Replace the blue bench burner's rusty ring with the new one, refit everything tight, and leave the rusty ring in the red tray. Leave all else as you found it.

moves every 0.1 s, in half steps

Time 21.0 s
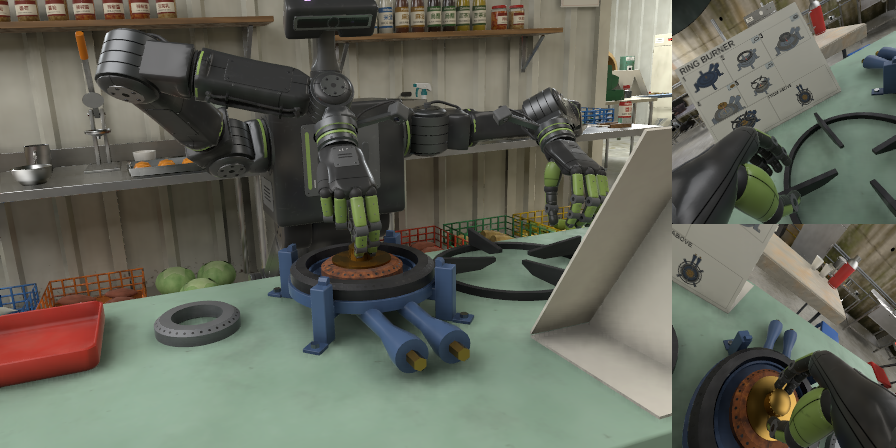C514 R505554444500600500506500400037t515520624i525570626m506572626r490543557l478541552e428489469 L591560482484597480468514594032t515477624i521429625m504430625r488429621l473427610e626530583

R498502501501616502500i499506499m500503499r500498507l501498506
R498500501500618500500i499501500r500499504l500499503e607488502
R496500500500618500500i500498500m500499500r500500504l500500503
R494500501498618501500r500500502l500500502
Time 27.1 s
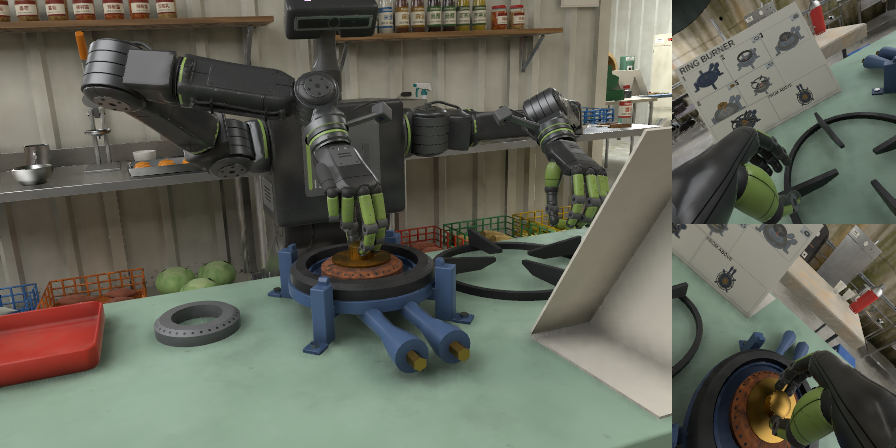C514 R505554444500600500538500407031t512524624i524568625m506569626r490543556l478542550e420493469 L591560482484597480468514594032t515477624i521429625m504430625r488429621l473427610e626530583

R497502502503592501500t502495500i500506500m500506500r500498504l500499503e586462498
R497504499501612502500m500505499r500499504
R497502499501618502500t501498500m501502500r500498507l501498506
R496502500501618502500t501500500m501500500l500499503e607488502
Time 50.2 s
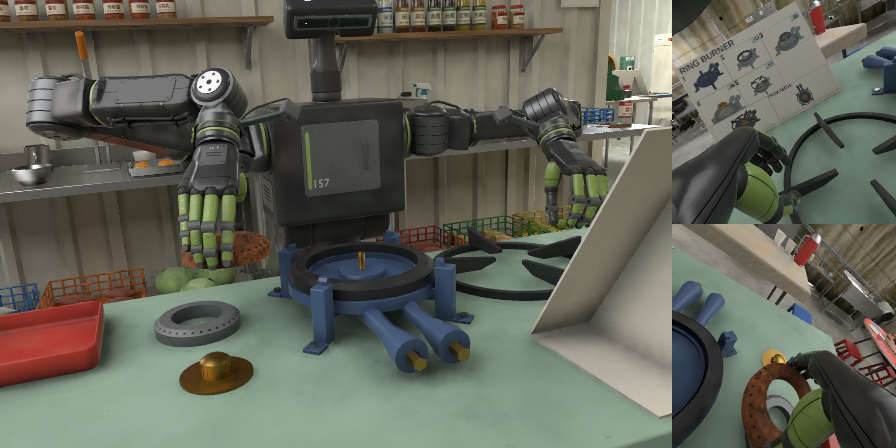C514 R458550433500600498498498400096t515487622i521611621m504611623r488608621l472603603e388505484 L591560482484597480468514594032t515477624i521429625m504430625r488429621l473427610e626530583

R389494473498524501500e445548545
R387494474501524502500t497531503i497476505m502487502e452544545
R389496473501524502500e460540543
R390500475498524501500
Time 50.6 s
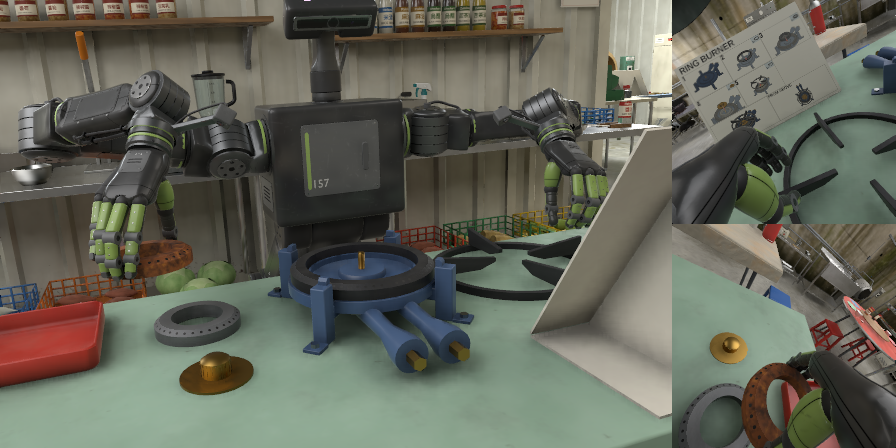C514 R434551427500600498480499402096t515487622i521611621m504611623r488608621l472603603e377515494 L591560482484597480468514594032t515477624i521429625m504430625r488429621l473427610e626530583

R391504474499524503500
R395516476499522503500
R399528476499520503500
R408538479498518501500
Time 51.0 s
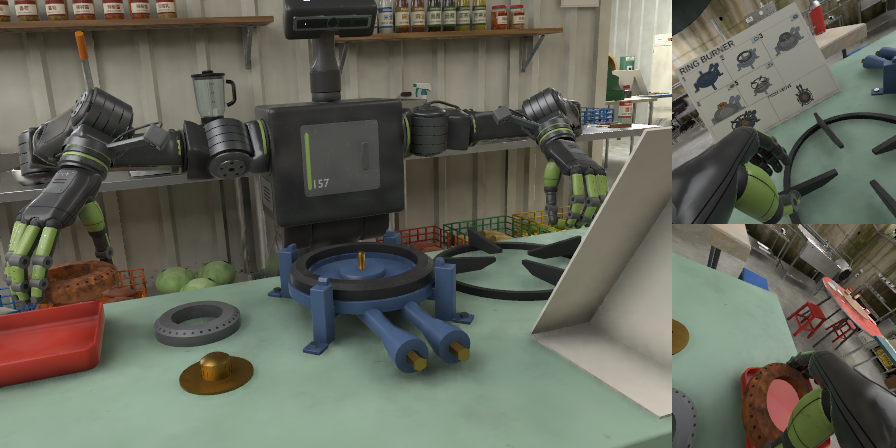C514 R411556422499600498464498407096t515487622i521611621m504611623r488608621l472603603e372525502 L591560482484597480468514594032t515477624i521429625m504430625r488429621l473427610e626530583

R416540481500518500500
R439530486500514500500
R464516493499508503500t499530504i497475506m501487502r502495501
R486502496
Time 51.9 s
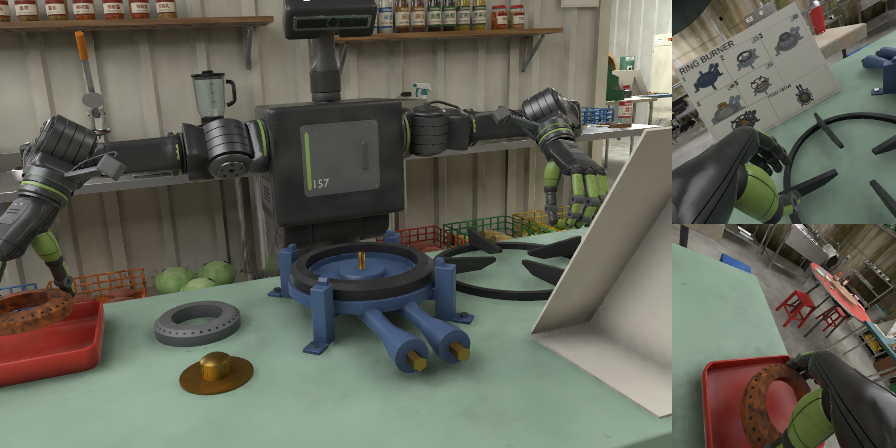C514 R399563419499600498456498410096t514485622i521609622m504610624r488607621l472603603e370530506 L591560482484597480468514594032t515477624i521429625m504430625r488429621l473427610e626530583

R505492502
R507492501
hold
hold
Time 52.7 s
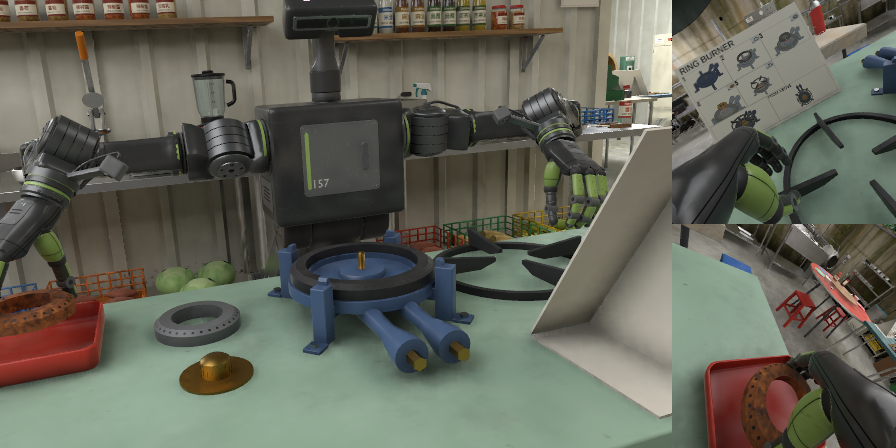C514 R400564419499600498456498410096t515486622i521610622m504610624r488607621l472603603e370529506 L591560482484597480468514594032t515477624i521429625m504430625r488429621l473427610e626530583

R507522505
R506532503
R504532503
R502526503
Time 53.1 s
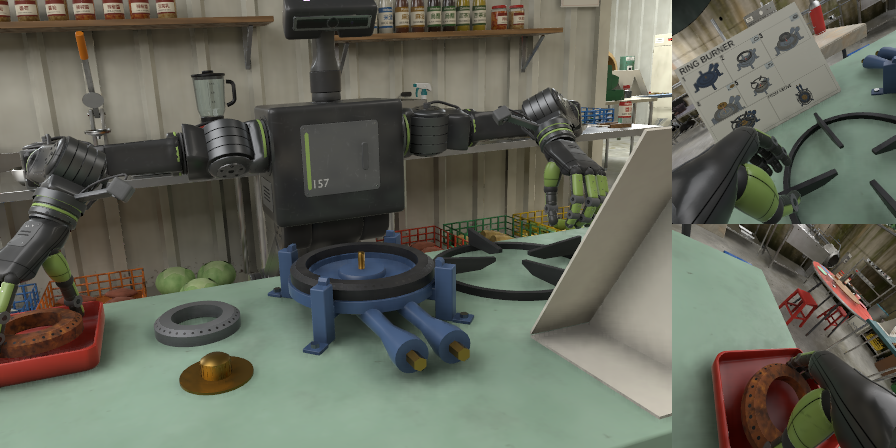C514 R400571419499600498456498410096t515486622i521610622m504610624r488607621l472603603e370530507 L591560482484597480468514594032t515477624i521429625m504430625r488429621l473427610e626530583

R501520502
R501514502
R501508502
hold
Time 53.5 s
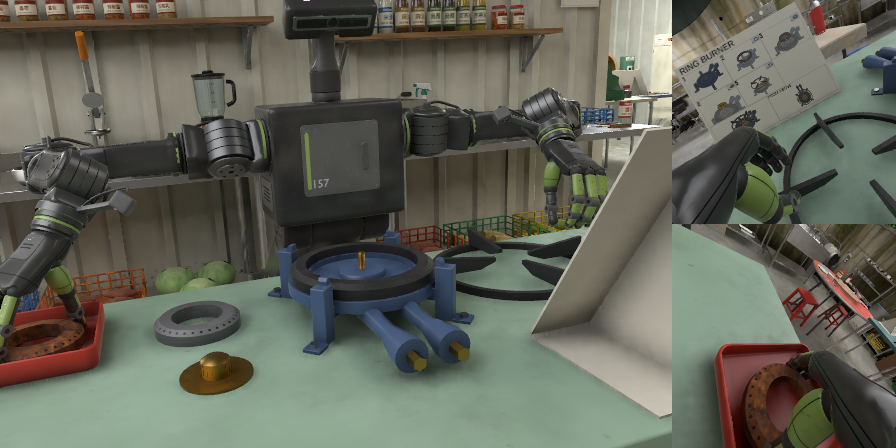C514 R400575420499600498456498410096t515486622i521610622m504610624r488607621l472603603e370531507 L591560482484597480468514594032t515477624i521429625m504430625r488429621l473427610e626530583

Rt499531504i497475505r501497501
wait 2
R503498501t499517504i498487504m501494501r501498500
Rt500502500i500499500m500499500r500499500
R500496500t500499500i500502499m500502499r500502499l500502499
Rt500497499i500504497m500504497r500505498l500504497
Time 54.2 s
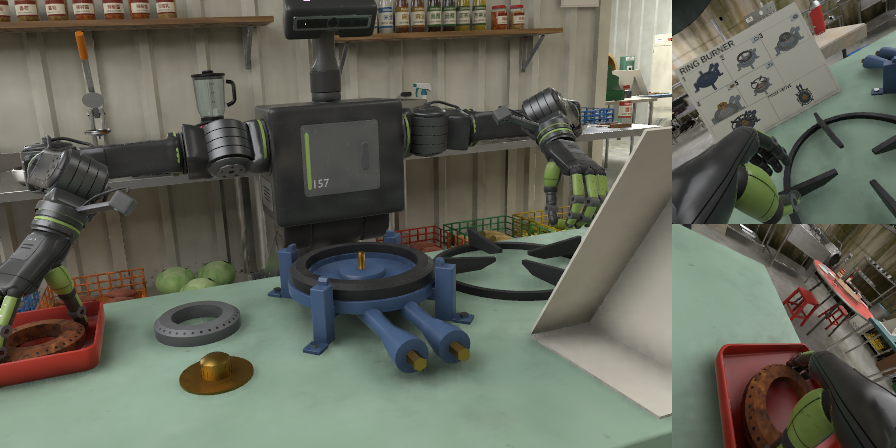C514 R400575419499600498456498410096t515483621i521612621m504612623r488608621l472604602e370531507 L591560483484597480468514594032t515477624i521429625m504430625r488429621l473427610e626530583

R500494500500502500500t500494498i500509494m500509494r500507496l500507495
Rt500492494i500507495m500506495r500507496
Rt500495497i500501500m500501500r500503498l499507495
R500496500t500499499i500496503m500497502l499506496
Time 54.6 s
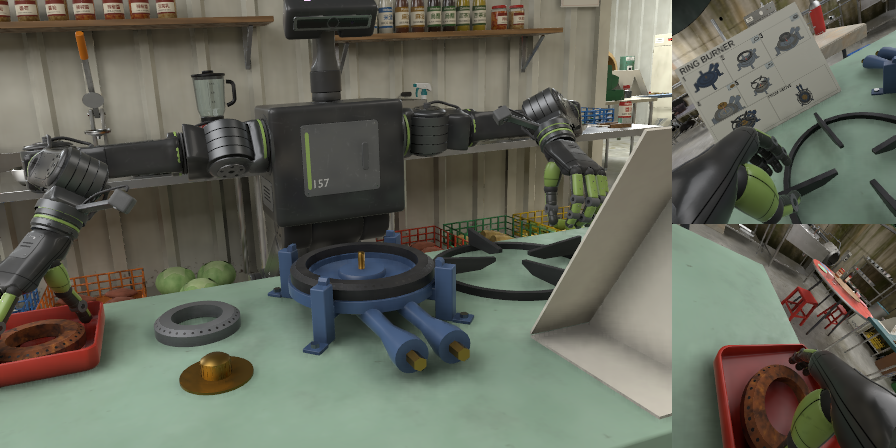C514 R400574419499600498455498411096t515476617i521618617m504617619r488615617l472609599e370531507 L591560483484597480468514594032t515477624i521429625m504430625r488429621l473427610e626530583

R500486500t501502501l499504497
R500476500t500503500i500498501
R503468501t500502500
R503460501
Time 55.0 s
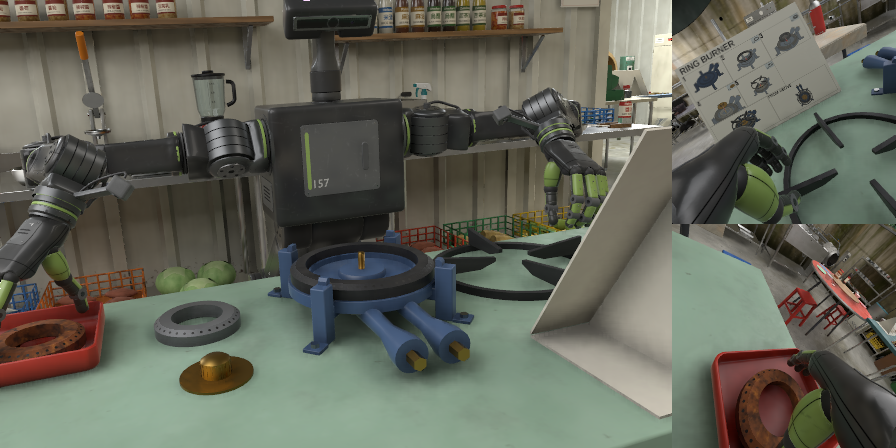C514 R401569420499600498455498411096t515479618i521614619m504615620r488615617l472612597e370530506 L591560483484597480468514594032t515477624i521429625m504430625r488429621l473427610e626530583

R500448500
R500442500
R500448500
R502462499
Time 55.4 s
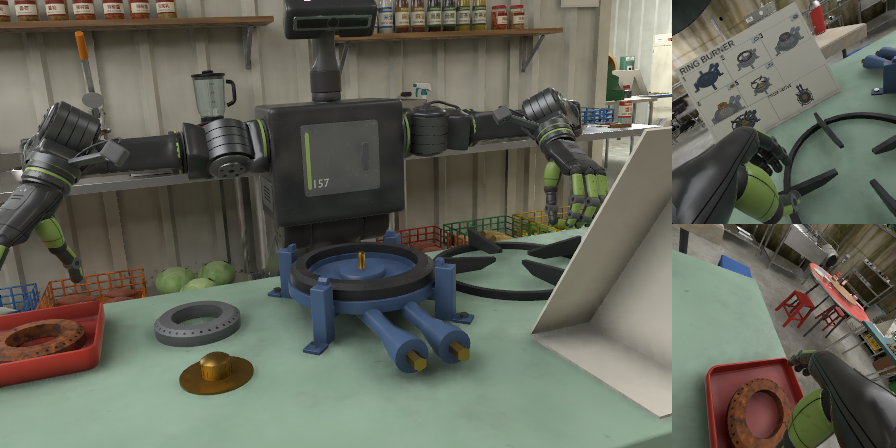C514 R400558420499600498455498411096t515479618i521614619m504615620r488615617l472612597e370528505 L591560483484597480468514594032t515477624i521429625m504430625r488429621l473427610e626530583

R502480499
hold
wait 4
R498500501
hold
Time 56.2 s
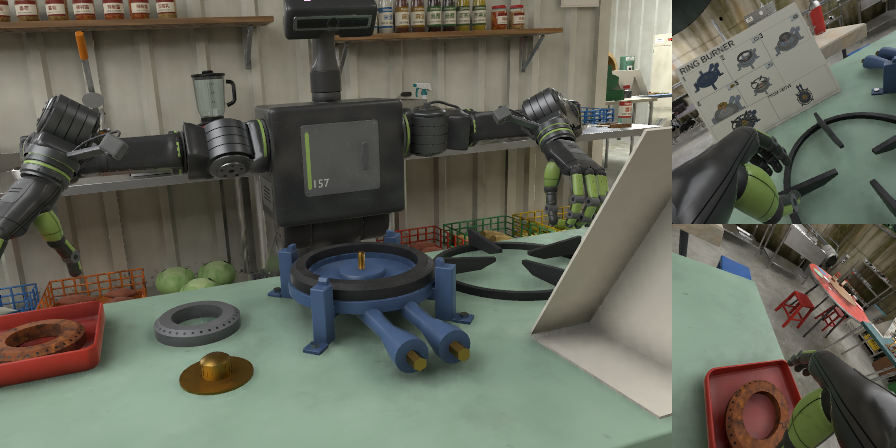C514 R400557420499600499455498411096t515479618i521614619m504615620r488615617l472612597e371528504 L591560483484597480468514594032t515477624i521429625m504430625r488429621l473427610e626530583

hold
hold
R515486503500498500500t500498499i500502499m500502499r500502498l500502498
R533472509500494500500
R560464517500488500500r500502499
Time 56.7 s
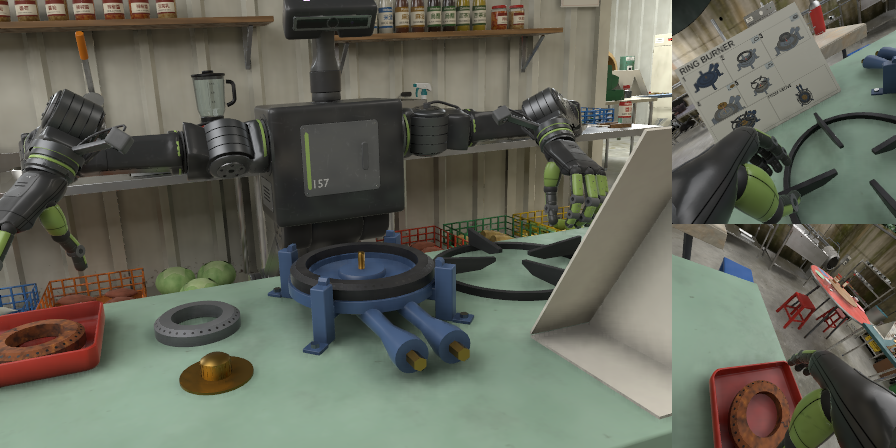C514 R403554420499600499457498410096t515478617i521616619m504617620r488616615l472613595e371527503 L591560483484597480468514594032t515477624i521429625m504430625r488429621l473427610e626530583

R577466523500482500500
R567478522500484500500
R551490517500488500500
R558498518500486500500e509480488
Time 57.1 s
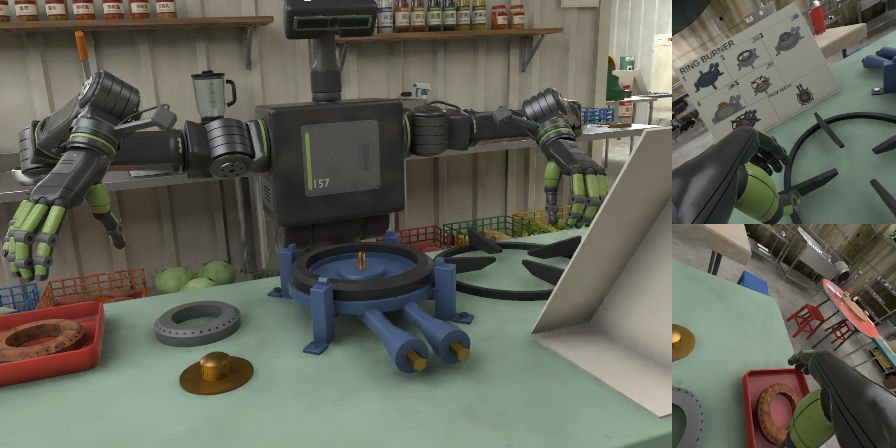C514 R417550425499600498467498406096t515477617i521616618m504617619r488617615l472614595e373523500 L591560483484597480468514594032t515477624i521429625m504430625r488429621l473427610e626530583

R576500521500480500500
R575498522502480499500
R562500520502484499500
R556506519499486498500
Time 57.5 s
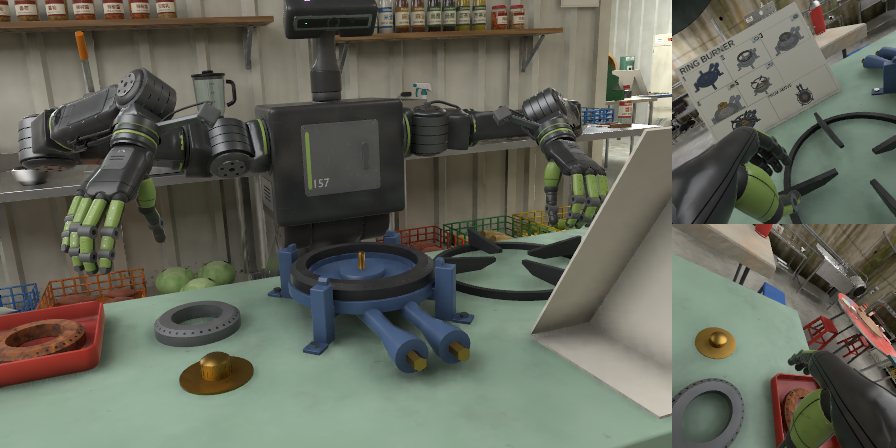C514 R432550429499600498480498402096t515477617i521616618m504617619r488617615l472614595e375519496 L591560483484597480468514594032t515477624i521429625m504430625r488429621l473427610e626530583

R558516518499486498500
R561544519502486499500
R561570519502486499500
R546568516500490500500e514498481
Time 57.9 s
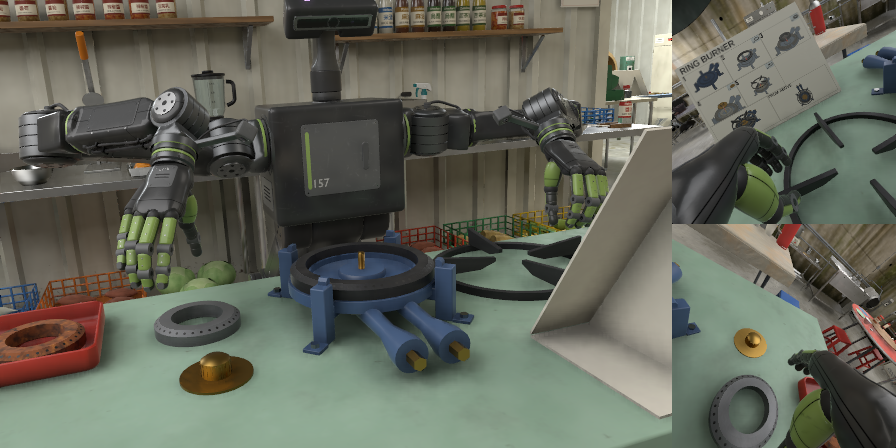C514 R445559433500600498490498400096t515477617i521616618m504617619r488617615l472614595e379517492 L591560483484597480468514594032t515477624i521429625m504430625r488429621l473427610e626530583

R526548510500494500500e508496489
R512522505
hold
R500500500
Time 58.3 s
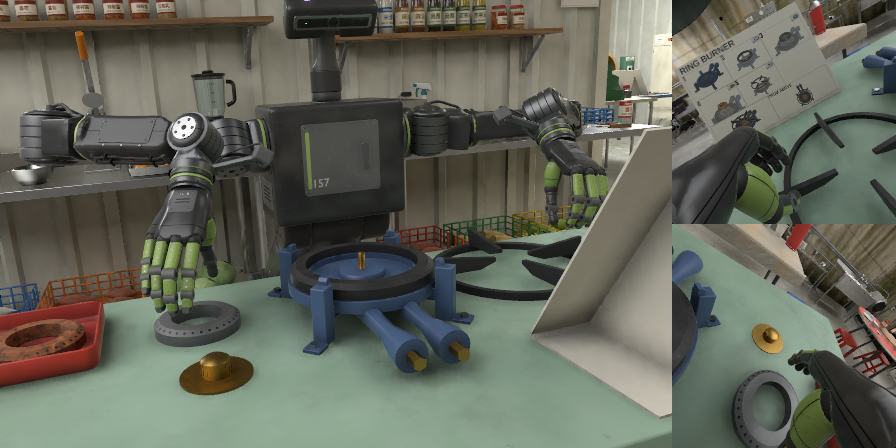C514 R449566434499600498493498400096t515477617i521616618m504617619r488617615l472614595e380517490 L591560483484597480468514594032t515477624i521429625m504430625r488429621l473427610e626530583

hold
R500500500
R499512498
R499524498
R501530497
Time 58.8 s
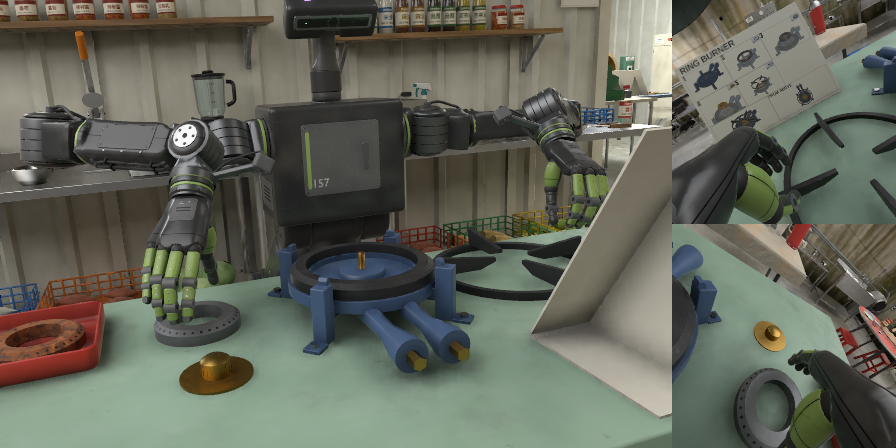C514 R449569434499600498493498400096t515477617i521616618m504617619r488617615l472614595e380517490 L591560483484597480468514594032t515477624i521429625m504430625r488429621l473427610e626530583

R502532499
R501528497
R500524500t500504503i500493504m500494504r500495503l500496504
R500520500t500505503
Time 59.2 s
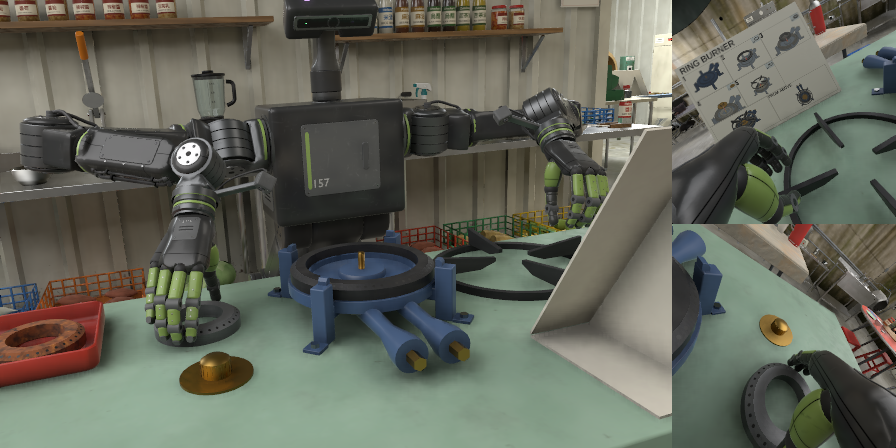C514 R449575433499600498493498400096t515479619i521614620m504615621r488615617l471612597e380519489 L591560483484597480468514594032t515477624i521429625m504430625r488429621l473427610e626530583

R500516500i500493504m500494503r500495503l500496503
R499510503t500503501i500499500m500500499r500495503l500496503
Rt500506503r500495503l500493505
R499504503502500499500t500505503r500495502l500496503
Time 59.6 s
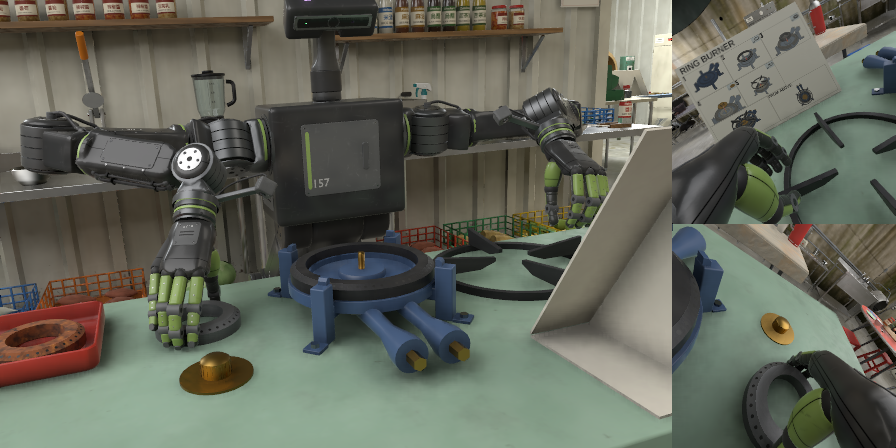C514 R449577433500600498493498400096t515482621i521613620m504614621r488610620l471605602e380519488 L591560483484597480468514594032t515477624i521429625m504430625r488429621l473427610e626530583

Rt500505503r500499500l501495503
Rt500508503l501497502
Rt500515504i499494502m500496501r500498500l500501499
Rt500527505i499487504m500493501r500496501
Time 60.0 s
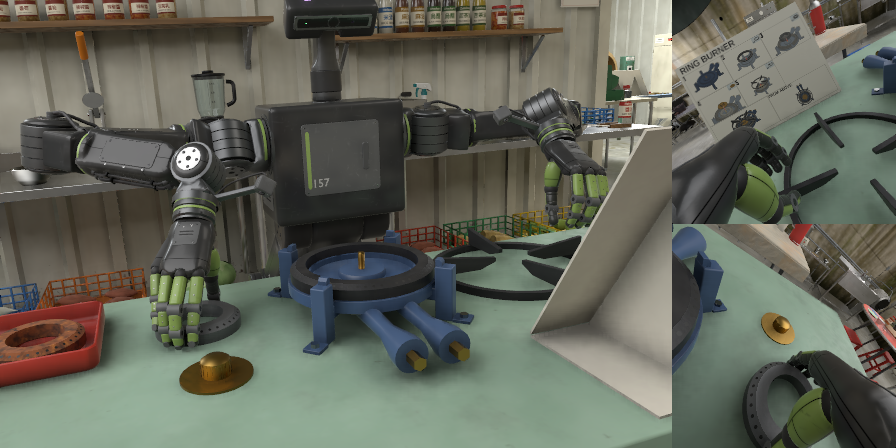C514 R449576433500600499493499400096t515485622i521612620m504613621r488610620l472602603e380519489 L591560483484597480468514594032t515477624i521429625m504430625r488429621l473427610e626530583

Rt501538505i499481505m500489502r500495502
hold
Rm501491502r501495502
Rr501494502
Rr501493502
R499502498
R498498497
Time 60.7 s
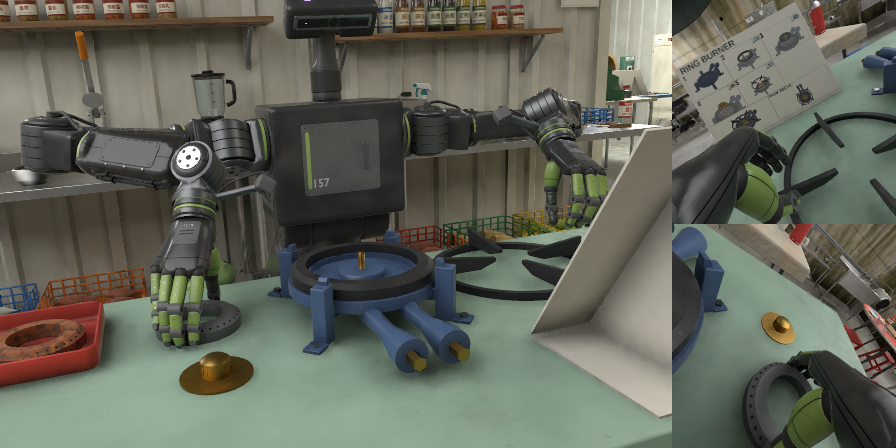C514 R449576434500600499493499400096t515487622i521610621m504612622r488608621l472602603e380519489 L591560483484597480468515594032t515477624i521429625m504430625r488429621l473427610e626530583

R498494497
R499490498
R500482500t499535504
R500478500
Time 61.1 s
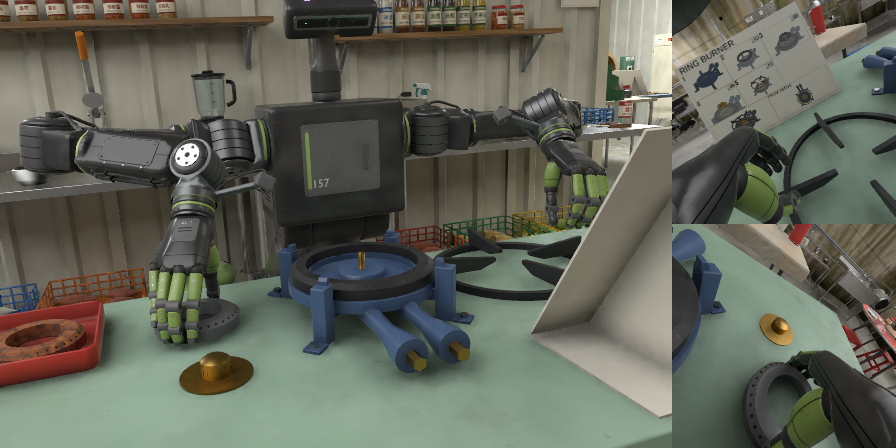C514 R449575433500600499493499400096t516487623i521611621m504612622r487609621l472602603e380519489 L591560482484597480468514594032t515477624i521429625m504430625r488429621l473427610e626530583

R500472500
R500468500
R500476500t497534504r501492502
hold
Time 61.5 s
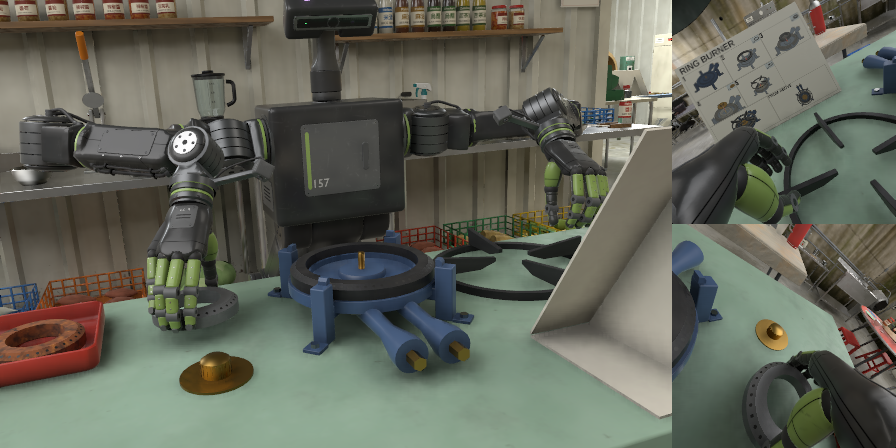C514 R449571433500600498493498400096t516487623i521611621m504612622r487609621l472602603e380518489 L591560482484597480468514594032t515477624i521429625m504430625r488429621l473427610e626530583

hold
R503482501
R505466502
R511442503e507478496
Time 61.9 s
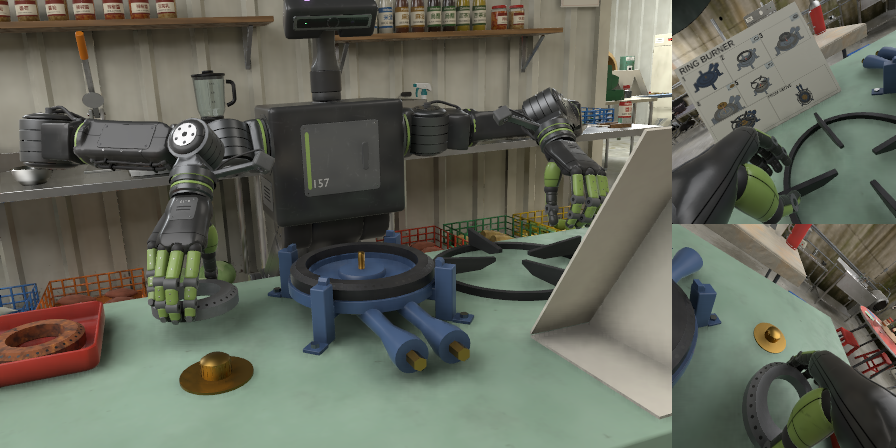C514 R449567433500600499493499400096t515487623i521611621m504612622r487609621l472602603e380518489 L591560482484597480468514594032t515477624i521429625m504430625r488429621l473427610e626530583

R516424505e514468492
R530420508498496501500e521458488
R545430511498492501500
R569452516500486500500
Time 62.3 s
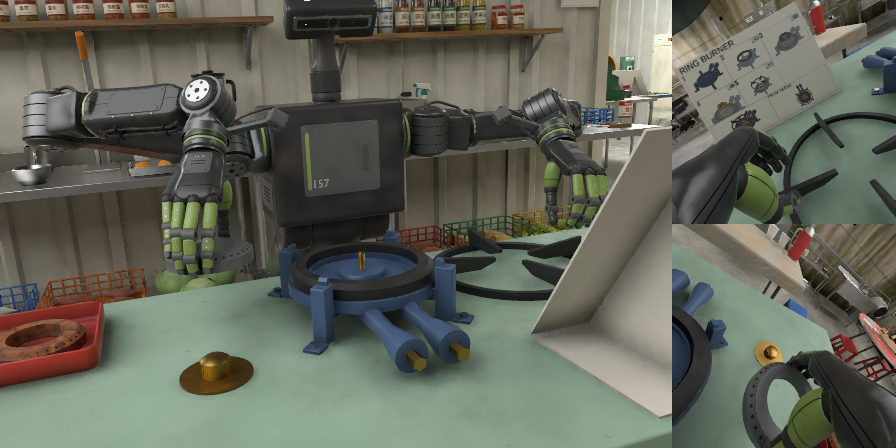C514 R457552435500600498497498400096t515487623i521611621m504612622r487609621l472603603e384510487 L591560482484597480468514594032t515477624i521429625m504430625r488429621l473427610e626530583

R590474521500482500500
R600490522500480500500
R601494524500478500500t498533504i500483505m501490502e569460459
R599496525502478499500e571462463
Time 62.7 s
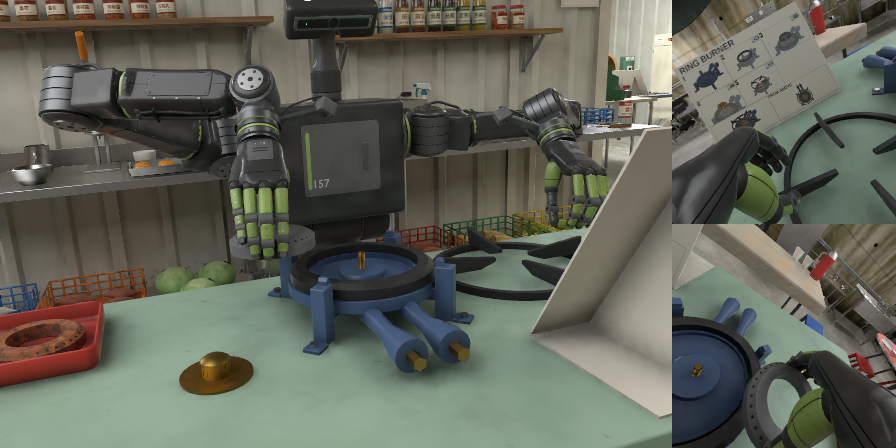C514 R479550440500600498513498401096t515487623i522611621m504612622r488609621l472603603e398501478 L592560482484597480468514594032t515477624i521429625m504430625r488429621l473427610e626530583

R598496523502480499500e572468464
R598496523500480500500e577474466
R593496523499480498500e576480471
R580500519499482498500e563486478
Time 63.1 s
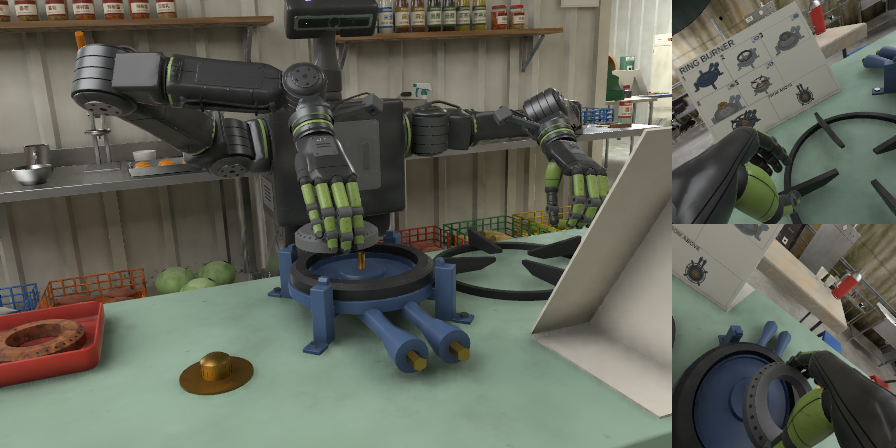C514 R500550444500600498527498404096t515487623i522611621m504612622r488609621l472603603e414495470 L592560482484597480468514594032t515477624i521429625m504430625r488429621l473427610e626530583

R559506515499486498500e550494483
R531514510500492500500e530504488
R510518506e511508491
R498512501t499532504i498483504r500491502e503506496
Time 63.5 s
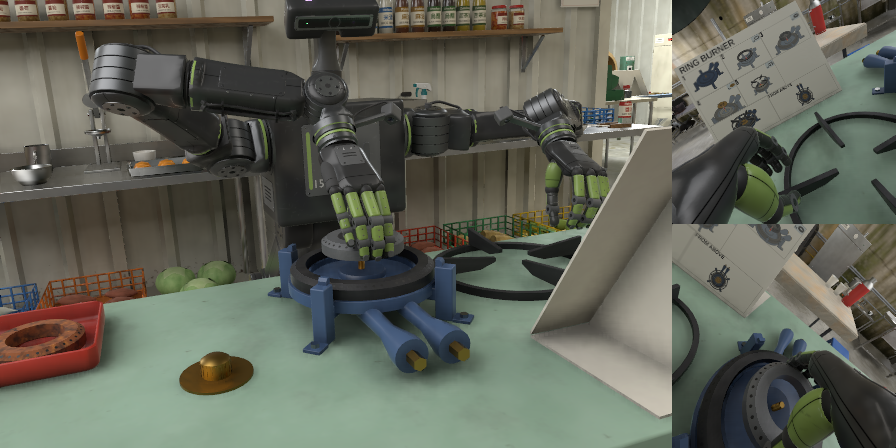C514 R506555446500600499532499405096t515487623i522611621m504612622r488609621l472603603e422495467 L592560482484597480468514594032t515477624i521429625m504430625r488429621l473427610e626530583

R497502502499500498500e498500501
hold
hold
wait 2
R496492500
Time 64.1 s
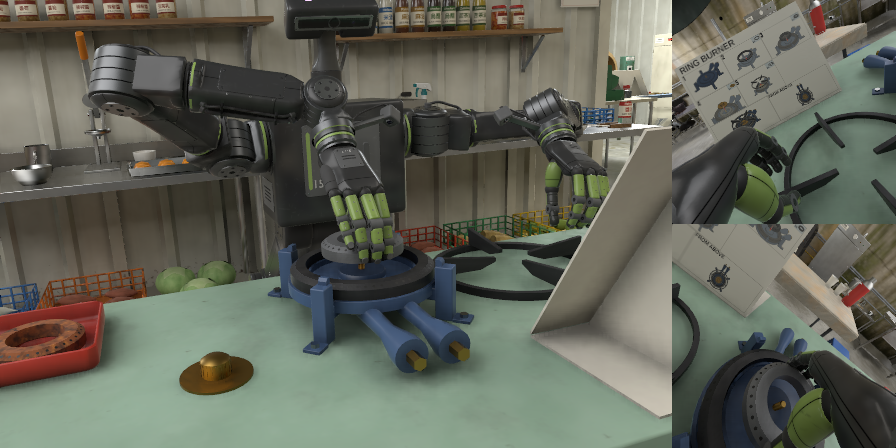C514 R506555446500600498532498405096t515487622i521610621m504612622r487608621l472603603e422496467 L592560482484597480468514594032t515477624i521429625m504430625r488429621l473427610e626530583

R494492501
hold
hold
hold
